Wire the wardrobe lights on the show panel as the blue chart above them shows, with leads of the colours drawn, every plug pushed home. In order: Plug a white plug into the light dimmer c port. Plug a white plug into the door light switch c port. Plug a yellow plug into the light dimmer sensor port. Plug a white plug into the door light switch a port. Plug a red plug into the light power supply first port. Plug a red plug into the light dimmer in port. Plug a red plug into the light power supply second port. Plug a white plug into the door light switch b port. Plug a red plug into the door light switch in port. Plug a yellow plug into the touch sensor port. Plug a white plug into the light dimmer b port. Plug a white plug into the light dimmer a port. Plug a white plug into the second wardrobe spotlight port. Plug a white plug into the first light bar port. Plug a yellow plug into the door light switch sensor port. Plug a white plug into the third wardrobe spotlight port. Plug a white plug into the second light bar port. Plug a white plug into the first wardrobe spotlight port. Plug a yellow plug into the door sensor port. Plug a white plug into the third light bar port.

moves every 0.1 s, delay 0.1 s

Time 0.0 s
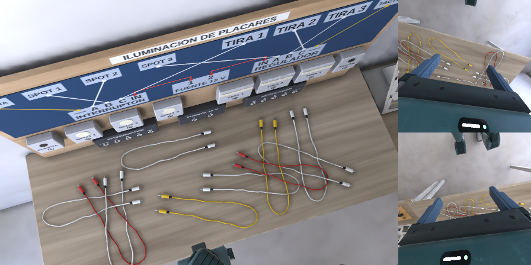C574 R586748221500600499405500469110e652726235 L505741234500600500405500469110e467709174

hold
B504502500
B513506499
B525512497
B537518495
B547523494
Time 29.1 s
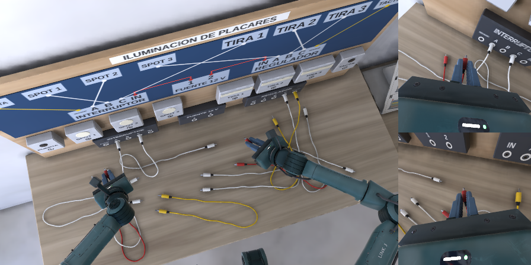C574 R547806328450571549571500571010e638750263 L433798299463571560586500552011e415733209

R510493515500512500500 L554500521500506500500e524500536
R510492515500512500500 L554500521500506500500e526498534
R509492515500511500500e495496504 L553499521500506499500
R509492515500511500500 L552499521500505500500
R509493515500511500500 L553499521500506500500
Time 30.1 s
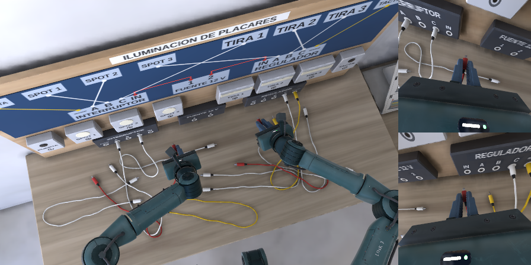C574 R556800343473571565592500539010e632749268 L488798321476571566594501533011e448735241

R497509515500506500500 L540504522500504500500
R497511513500505500500 L528509523500504500500
R497510511500505500500 L511514523
R497508509501504500500 L500516522
R498505507 L495514517
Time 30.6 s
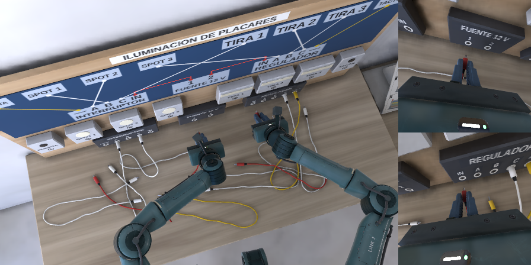C574 R555805350479571567596500529010e626752271 L503802333480571568596500528011e463742246

R499503504500501500500 L496510512
R499501502
L499501502
L499500500
hold
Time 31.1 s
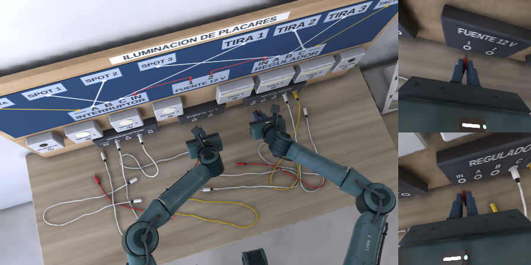C574 R554806352480571568596500528010e625752271 L502806337481571568596500527011e465744247

hold
hold
R500500502 L500500502499500500500
R499500504 L499500504
R497500507500499500500 L498500507498500499500
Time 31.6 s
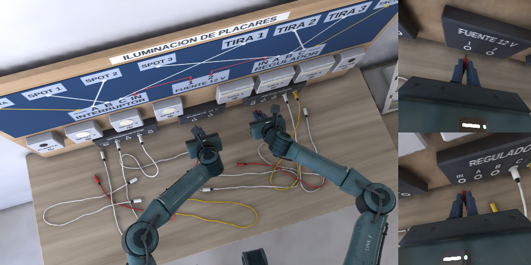C574 R554806353480571568596500528010e624752272 L502806337481571567596500527011e465744247

R497499509499498500500 L496500509498500499500
R497499510 L496500511
R497499510 L497499511
R496500511 L498499511500500500500
R497500511 L496499511
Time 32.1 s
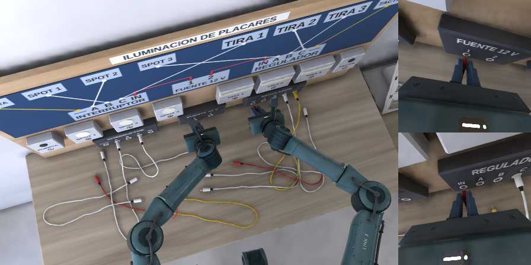C574 R553806357479572566596500530010e620752273 L501806342481573566596500527011e469746247

R497500511 L496500511
R497500511 L496500511
R498500507 L497500508
R499500504502500500500 L498499504
R500500502 L499499502
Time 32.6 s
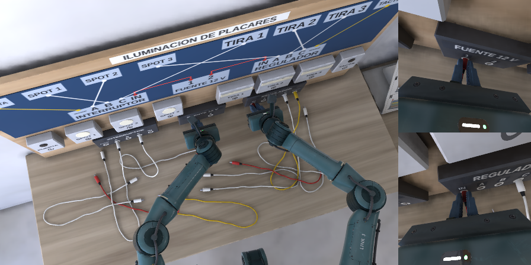C574 R552806359480572566596500529010e619752274 L500806344481574565596500528010e471747247

R500500500 L499499500
R500500500 L499499500
hold
hold
R500500500500500500514 L499499500500500500514
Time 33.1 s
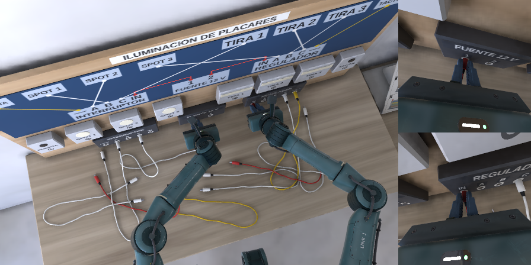C574 R552806359479572567596500530010e619753274 L500806344481573566596500527010e470747247

hold
hold
hold
R501498498 L502499498
R502495494500499500500e505494499 L503496495
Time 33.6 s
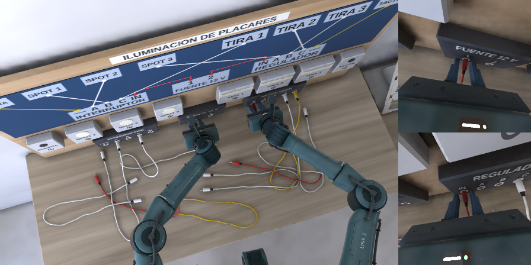C574 R552806359479572567596500530024e619752274 L500805344481573566596500527024e469746247

R503488489500497500500 L503489490500502500500
R504482483500496500500 L504483484500504500500
R504480478500493500520 L501481479500506501520
R501483475500490500500 L495483476500508500500
R496489474500487500500 L483488474500512500500
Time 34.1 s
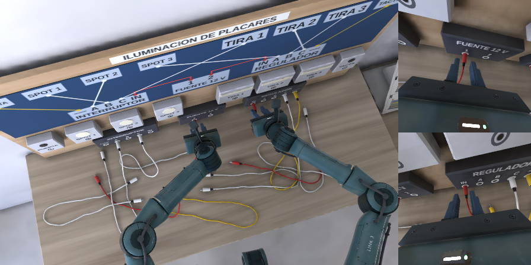C574 R554799351474571565593500537033e629748270 L501798336485573567598501521029e458739245

R490496473500484500500 L471494473500515500500
R487501474500482500500 L462500472500517500500e444490469
R487503473500481500500e510497494 L458502471500518500500
R487503473500480500500 L457502471500519500500
R486502473500480500500 L457502471500519500500
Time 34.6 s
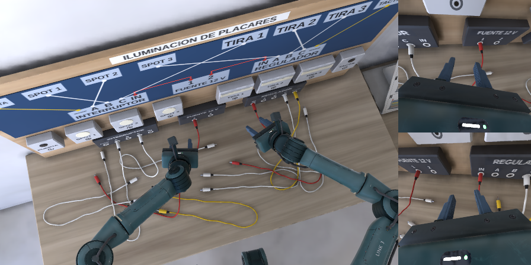C574 R548797337456571555578500563044e636747266 L484796322505572569600500493044e431734229

R486504473500480500500 L456503471500519500500
R486503473500480500500 L456503470500519500500
R487502473500481500500 L458503471500519499500
R487502474500482500500 L461502473500518500500
R488503476500483500500 L463502475501517500500
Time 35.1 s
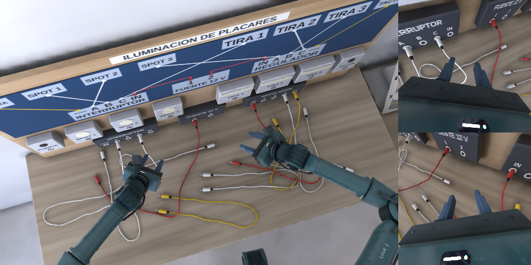C574 R541798323440571536551500586044e638747264 L462797307528572564592500460044e413735206

R488504476500482500500 L464505474500517500500
R489507477500482500500 L467509476500517500500
R491513482500483500500 L477514482501516499500
R495518488500487500500 L487518490501513499500
R497517494500491500500 L494518496500509500500
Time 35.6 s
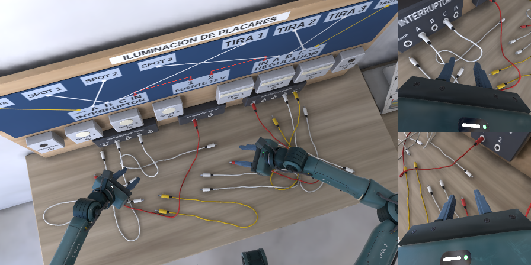C574 R536802312431571517523500597044e637751264 L446802295545571554577500436044e407745194

R499513498500495500500 L499513499500505501500
R500507500
R500502500500499500500 L500502500500501500500
L500500500
hold
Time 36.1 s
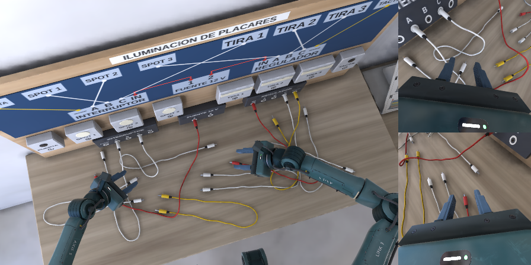C574 R536807311430571512517500599044e636753265 L445806295549571551573500431044e408747195

hold
hold
R500504500500500500480 L500504500499499501484
R500509499 L500509500498499502500
R501515498499500500500 L501515500496498504500
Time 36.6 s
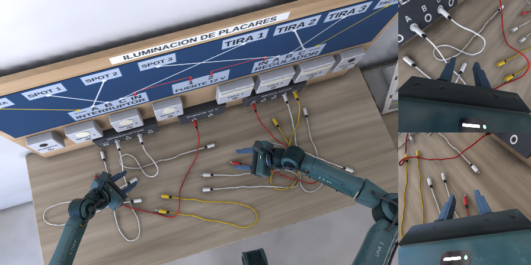C574 R536809311430571512517500599035e636754265 L445808295547572551573500432032e408747196

R501519497e498503501 L501519501496498504500
R501520498e498503501 L501518501497498503500
R500517499e498507500 L500516500498499502500
R500511499e498506500 L500511500
R500507500 L501507500
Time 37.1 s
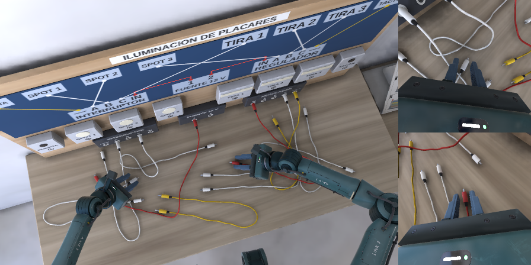C574 R536817310430571511517501599024e635757265 L446816295542577548575500434028e409748199

L500503500
hold
L500500500
R500500500500500500476 L500500500500500500472
hold
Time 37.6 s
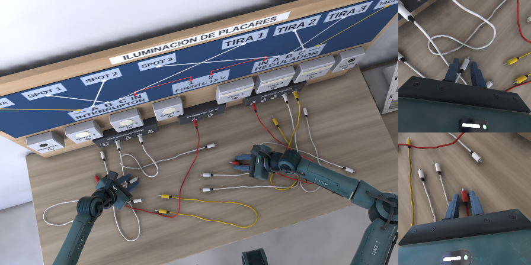C574 R536818310430571511517500599020e635757265 L446817295542577548575500434028e409749200

hold
hold
hold
hold
hold
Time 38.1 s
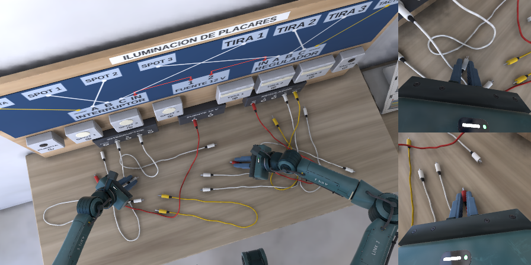C574 R536818310430571511517500599010e635757265 L446817295542577548575500434011e409749200

hold
R500499500
R500495500500501500500 L500495500500498500500
R500490500500503500500 L500489500500496500500
R499483502500507500500 L500480500500494500500
R498479504500511500500 L500473500500492499500
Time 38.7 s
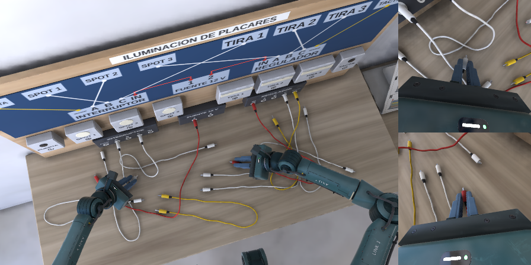C574 R536815310431571513520501598010e636755265 L446814295541577550577500436011e409746198

R494480508500515500500 L499468501501490499500
R491485511500517500500 L499468502501488500500
R488488514500518500500 L500475505501487500500
R488490516500519500500 L501483508501485499500
R487490516500520500500 L502492511501483499500
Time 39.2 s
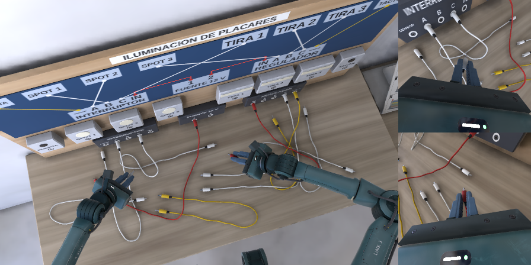C574 R532807315437571532546500589010e632750268 L445800297530576558588500453011e408738196

R487491516500520500500 L502497513501482500500
R487491516501520501500 L503498514502481500500
R488491516501520501500e476502511 L502498515502481499500
R488491515500520500500 L502499514502481499500
R488491515500520500500 L501499514502481500500
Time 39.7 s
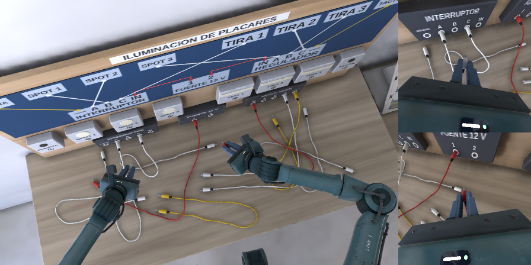C574 R525802323452571552574500568010e621751273 L447798304511574567599500484011e411735203

R488491516500520501500 L502500514502481500500e510499520
R488493516500519501500 L501500515502482500500e511501521
R489498517500517500500 L499504517502484500500e512505522
R490504519500514500500 L497509519502486500500e512508521
R492512521500512500500 L496514520501488500500e514508522
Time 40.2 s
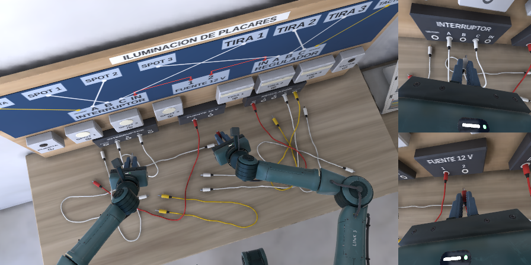C574 R519800332472571565592500540010e605753278 L447799312489572569599501515011e417737214

R493516521500510500500 L495516520501491500500
R495514517500507500500 L495513516501494500500
R497509511500504500500 L496508510500496500500
R499504505 L498503505500498500500
hold
